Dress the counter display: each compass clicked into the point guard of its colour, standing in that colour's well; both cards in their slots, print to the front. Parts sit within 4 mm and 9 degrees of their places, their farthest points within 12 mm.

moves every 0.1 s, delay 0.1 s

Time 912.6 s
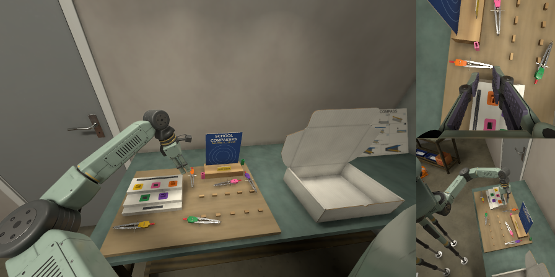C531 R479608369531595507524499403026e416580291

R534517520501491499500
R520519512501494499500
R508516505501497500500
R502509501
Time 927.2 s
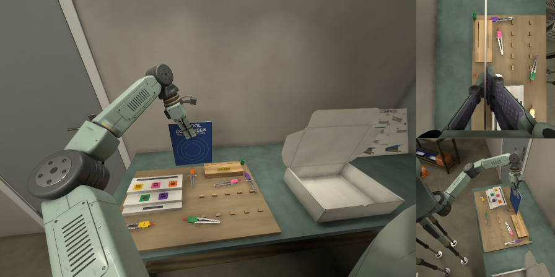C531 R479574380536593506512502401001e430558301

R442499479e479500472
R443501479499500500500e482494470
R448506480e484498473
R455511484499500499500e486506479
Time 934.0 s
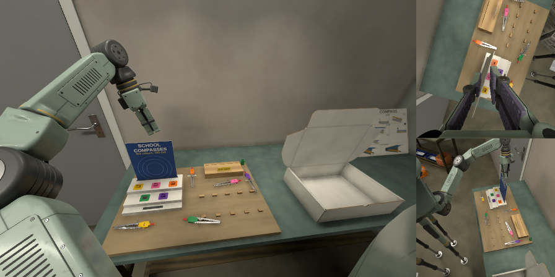C531 R450562370526596505546492411016e426544287

R535514513493473503500e512495512
R540516514494473503500e512500516
R542518515495473503500e514502518
R544519515496473504500e516506523
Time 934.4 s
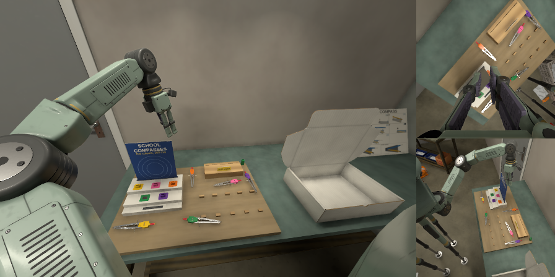C531 R466567375520598505577487438016e431542292

R548521516496473504500e520505525
R550523517496473503500e523509529
R550523518497473503500e526510529
R551525519497472503500
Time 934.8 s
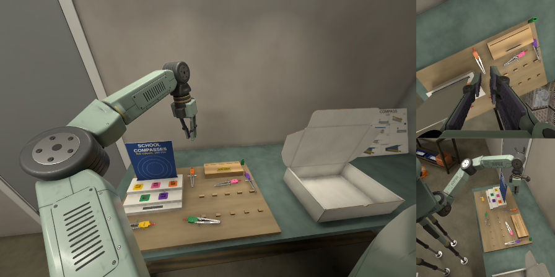C531 R486576382512599504596490474016e440545303

R551524518498472503500
R551524517499472503500
R549524517499473504500
R549525518500472504500
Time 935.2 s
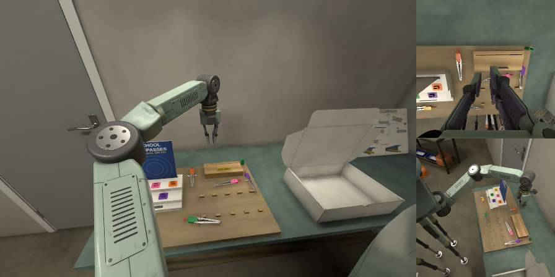C531 R508587390505600504599494515016e455547315

R547524517500473503500
R543523515501473503500
R542523515501472503500
R538522514502472504500
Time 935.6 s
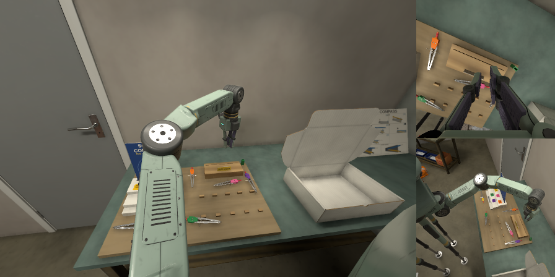C531 R529598397498600503584500554016e476551324

R534521512502472504500
R529519510503473503500
R526518510503473503500
R520517508503476504500
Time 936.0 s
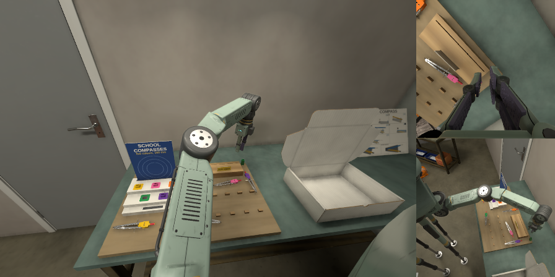C531 R545607402491600503555502584016e497557327

R518518506503479503500
R511516505503486502500
R506513503502492501500
R502507501
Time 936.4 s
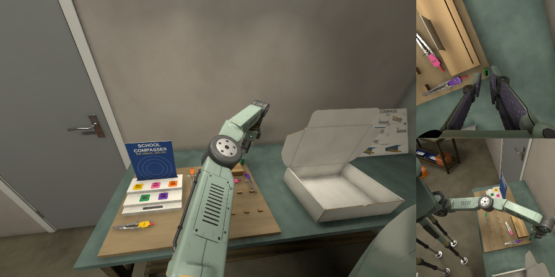C531 R552615405485599503527501596016e511564328

hold
R500500500500500500500
hold
hold
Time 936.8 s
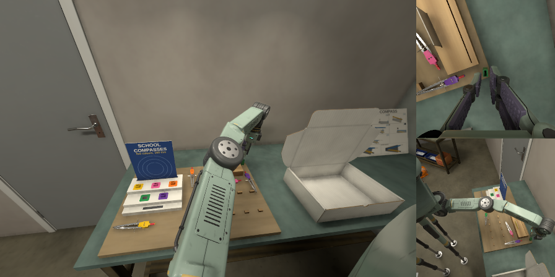C531 R553617405485599504524500597016e512565328

R500502500500499500510
R500505500500497500500
R501511499500495500500
R501515499500493500500
